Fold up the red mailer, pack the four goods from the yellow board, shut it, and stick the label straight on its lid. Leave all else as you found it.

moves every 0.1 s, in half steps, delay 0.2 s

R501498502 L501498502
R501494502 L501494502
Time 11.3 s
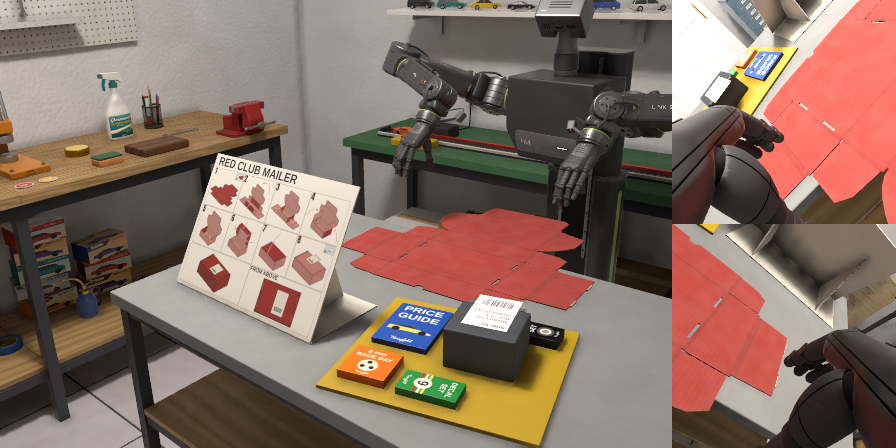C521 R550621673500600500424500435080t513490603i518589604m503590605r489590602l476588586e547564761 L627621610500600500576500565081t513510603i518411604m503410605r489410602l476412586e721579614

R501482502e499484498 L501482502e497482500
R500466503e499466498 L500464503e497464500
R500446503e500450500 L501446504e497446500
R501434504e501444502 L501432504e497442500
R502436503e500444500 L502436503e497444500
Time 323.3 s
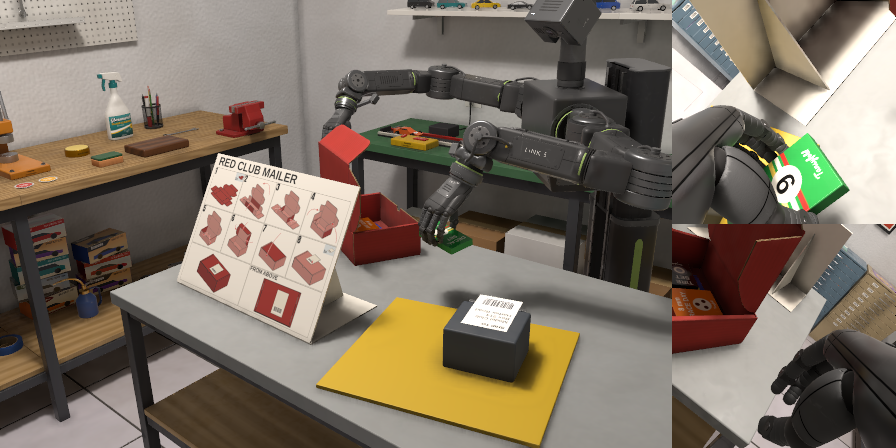C521 R501618715507599486439493421019t513523605i518555605m503555605r490556602l477558592e579582769 L549623570504598520588487546049t512492605i518430605m504430606r489430602l477435591e635589535

L453506655517556511500e400498521
L451506655515552510500e393498529
L449506654512546511500e384496538
L444506651509536509500
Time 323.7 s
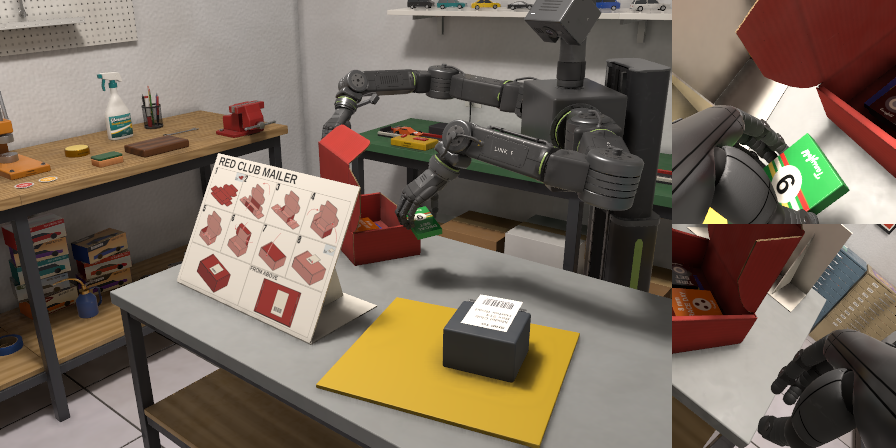C521 R501618715507599486439493421019t513523605i518555605m503555605r490556602l477558592e579582769 L541624596507596526598489515049t512492605i518430605m504430606r489430602l477435591e620589537

L439506651504524509500
L432508647500508509500
L429510646495494509500
L423512643489480508500e364494624
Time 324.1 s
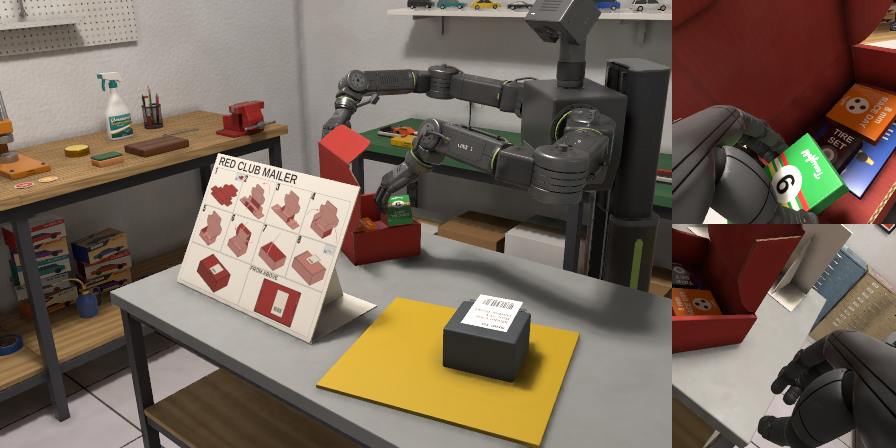C521 R501618715507599486439493421019t513523605i518555605m503555605r490556602l477558592e579582769 L532625618508595529600493496049t512492605i518430605m504430606r489430602l477435591e599588545

L424514641487472507500t501472494e372470643
Re497504496 L428520629486468506500e390448651
L437528612484468505500e415436650
L452546577482468504500e441440634
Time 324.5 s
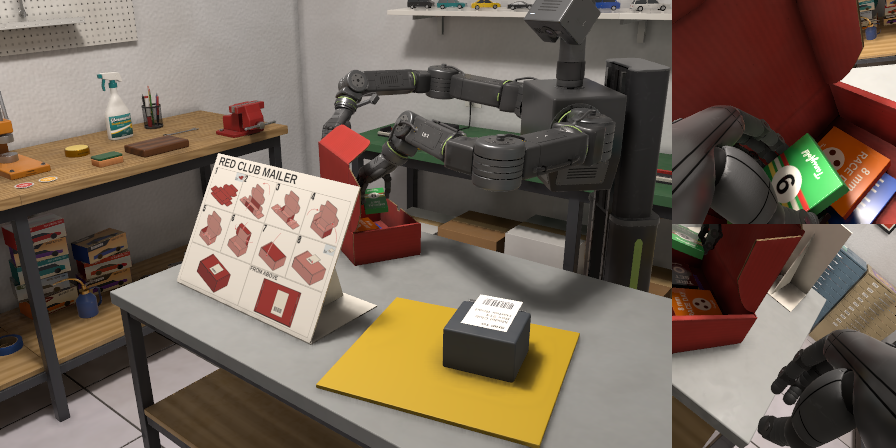C521 R501618715507599486439493421019t513523605i518555605m503555605r490556602l477558592e579582769 L518628644502597523600496506049t512492605i518430605m504430606r489430602l477435591e577587564

L469560545483472503500e460458610
L484566519486476502500e475476581
L493566505488482501500e482496558
L497554501
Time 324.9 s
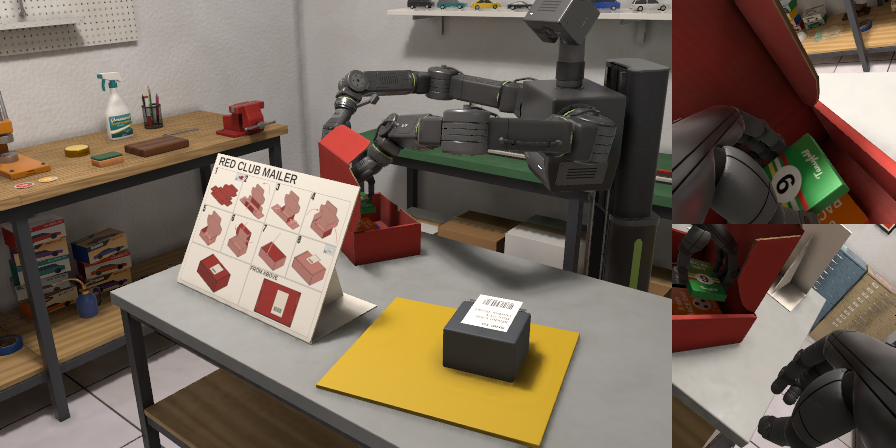C521 R501618716507599486439493421019t513523605i518555605m503555605r490556602l477558592e579583769 L510636657498599514597499523049t512492605i518430605m504430606r489430602l477435591e565577586

L501542498
L503526499
hold
hold
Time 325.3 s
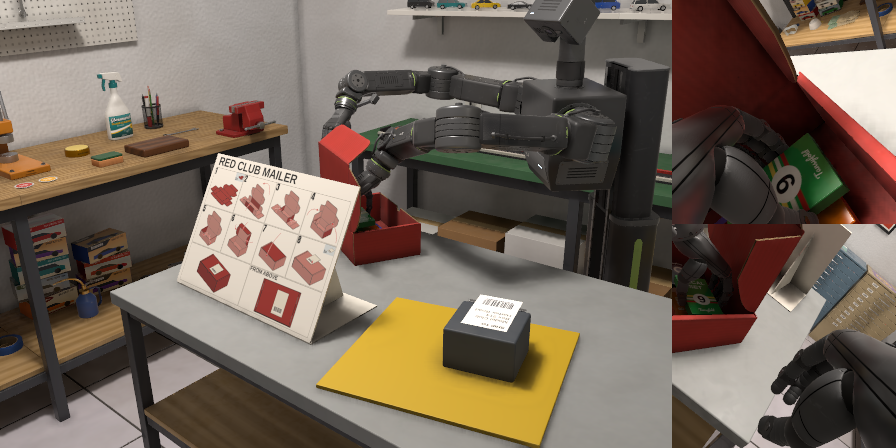C521 R501618716507599486439493421019t513523605i518555605m503555605r490556602l477558592e579582769 L509645658497600509596500529049t512492605i518430605m504430606r489430602l477435591e563577593

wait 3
L502498496
L501500494
hold
hold
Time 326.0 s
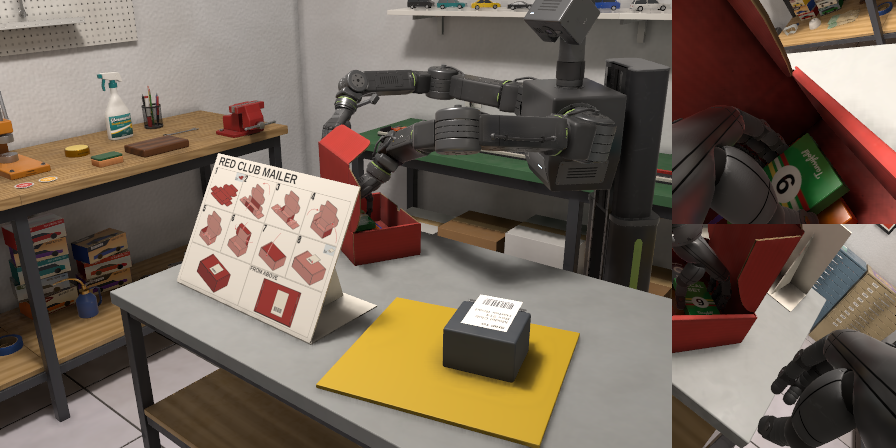C521 R501618716507599486439493421019t513523605i518555605m503555605r490556602l477558592e579582769 L509646657497600509596500529049t512492605i518430605m504430606r489430602l477435591e563578594

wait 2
Rt500502499r500498500l500498500 Lt501486498i500508499m500505499r500502500
Rt500509498i500496499m501499500 Lt499500500i500501500m500501500r500501500
Rt500502499i500499500m501500500 Lt500501500i500499500m500499500r500499500l500499500
Rt500508498i500496499m500498500 Lt500501500i500498500m500498500r500498500l500498500
Rt501514495i499493498m500496499 Li500497500m500497500r500497500l500497500
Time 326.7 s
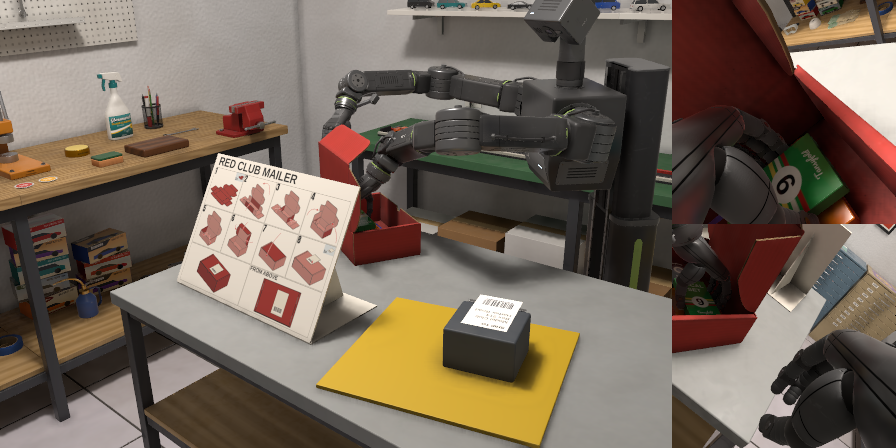C521 R501618716507599486439493421018t513525604i518555605m503555605r490555602l477557592e579582769 L509646657497600509596500529050t513493604i518431605m504430606r489430602l477435591e563579593

Rt502516494i499492497m500495498 Lt500501500i500497500m500497500r500497500l500496500
Rt499492503i500503502m500501501 Lt500507500i500492500m500492500r500492500l500489499
Ri501506502 Lt500512500i500487500m500488500r500487500l500486497
Rt499487504 Lt500514499i500484498m500484499r500484499l500486495
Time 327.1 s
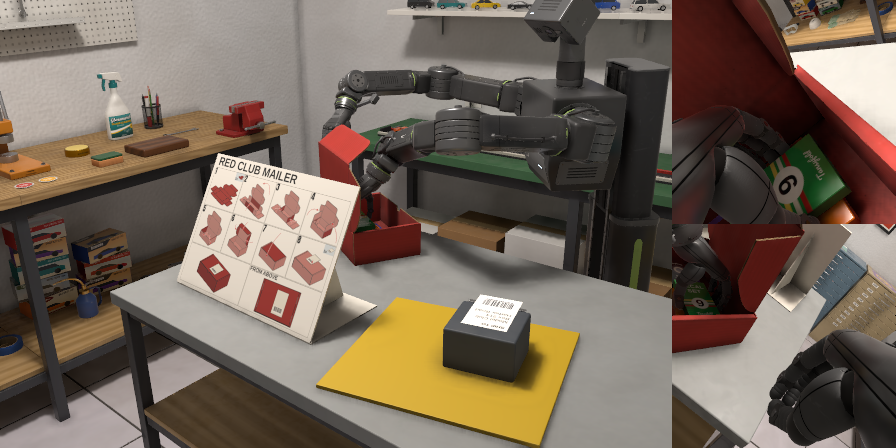C521 R501618716507599486439493421000t514539600i517548603m503551604r490554602l477556592e579582769 L509646657497600509596500529055t512495604i518427605m503427606r489427602l477432592e563579593

Li500491498m500489499r500490500l500490496
Li500497499r501495500
Lm500499500l499497498
hold
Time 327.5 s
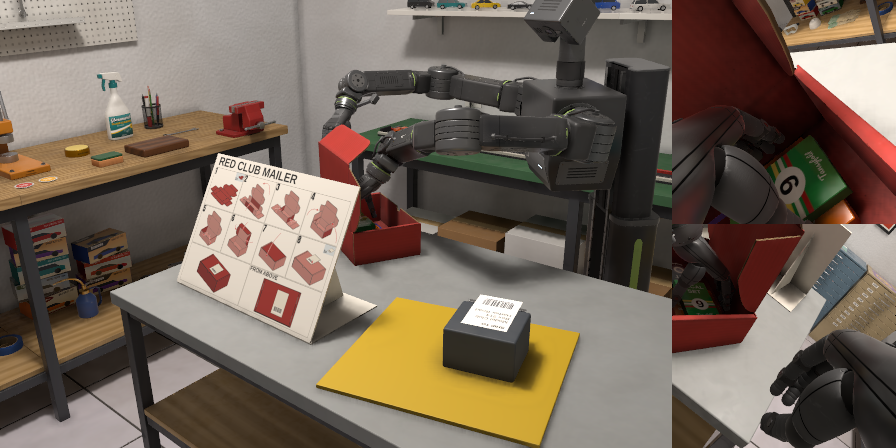C521 R501618716507599486439493421015t512526604i518554605m503554605r490554602l477556592e579582769 L509646657497600509596500529081t512509604i518411604m503411605r489411602l477415587e563579593

hold
L505482498
L507454499
L522422496506506501500
L542400492513514502500e528448449
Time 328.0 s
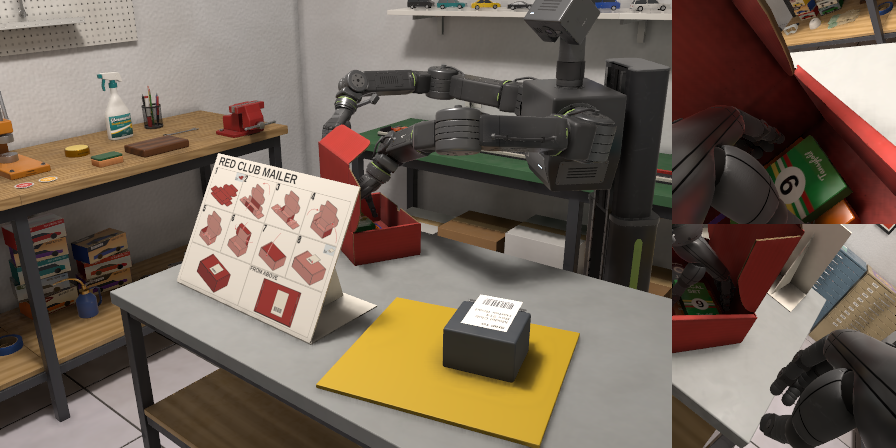C521 R501618716507599486439493421016t513525604i518554605m503554605r490554602l477556592e579582769 L509646657497600509596500529081t512511603i518412604m503410605r490410602l477415587e563578593

L565400470518520505500
L581418438521520504500
R521500477503508499500 L587444403521516504500
R553506439508522497500 L587466376521514502500
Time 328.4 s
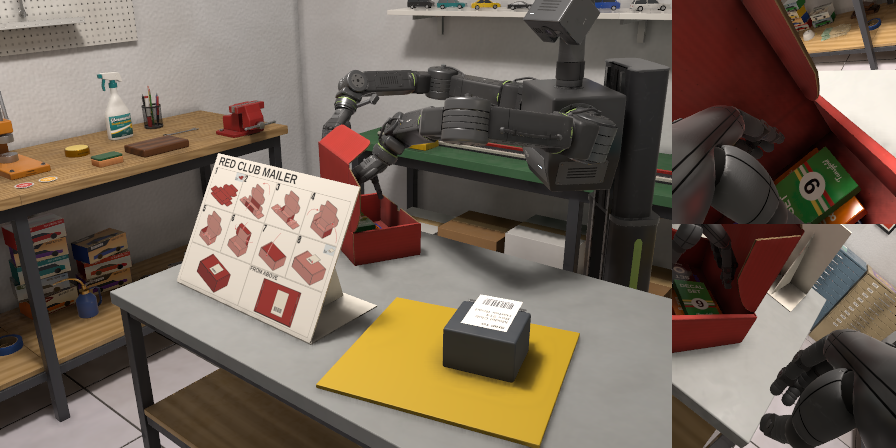C521 R501618716507599486439493421016t513525604i518554605m503554605r490554602l477556592e579582769 L514632656496599515597500523081t512511603i518412604m503410605r490410602l477415587e567571585

R583510403511534496500e521462515 L581478362521510502500e629528343
R598514381513540497500 L572486353526508502500e652544350
R596518372513542497500 L560490346530506502500e674556364
R586524364513542497500 L543494340537504503500
